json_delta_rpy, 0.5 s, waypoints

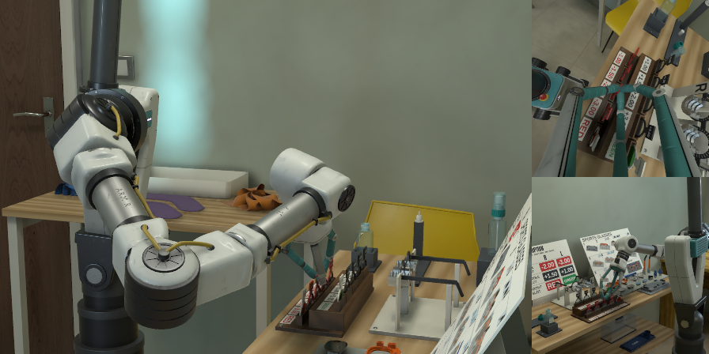R 429 5 870, 7 62 -78, 99 -16 -4, 1, tips 0 -8 200, 5 4 200, -5 4 200. Camera 579 -1544 1348, -16 97 -18, 99 16 0

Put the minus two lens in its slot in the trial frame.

{"arm": {"position": {"x": 1.0, "y": -0.1, "z": 16.0}, "grip": 0.03, "thumb": {"thumb_x": 0.0, "thumb_y": 14.6, "thumb_z": -5.4}, "index": {"index_x": -14.6, "index_y": -9.0, "index_z": -7.8}, "middle": {"middle_x": 14.1, "middle_y": -9.7, "middle_z": -7.5}}}
